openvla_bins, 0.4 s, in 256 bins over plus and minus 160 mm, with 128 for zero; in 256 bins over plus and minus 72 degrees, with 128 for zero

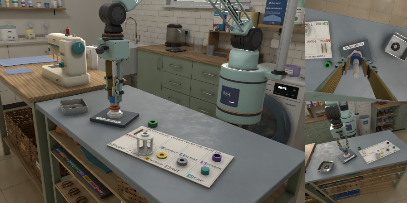R -167 -28 1149, -3 94 33, -70 -25 67, 43. Camera 477, 3 -94 -33

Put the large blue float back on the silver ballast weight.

128 128 128 128 128 128 82
